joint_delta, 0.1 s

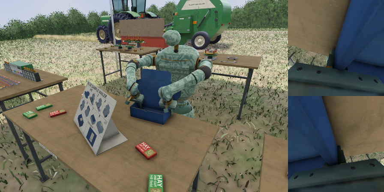R joints 114 6 -122 50 -88 113 -5, 584 -109 25, -41 -5 -91, 7 -100 2, 10. L joints 115 17 -118 65 -89 106 11, 565 135 21, -39 -1 -92, 7 -100 -1, 9. Torso joints 174. Base. Camera 1502 524 623, -77 -49 -42, -52 85 -4

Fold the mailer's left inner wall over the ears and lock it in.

R494489490493493503495498 L492485488475502523480491 T499 B500500500
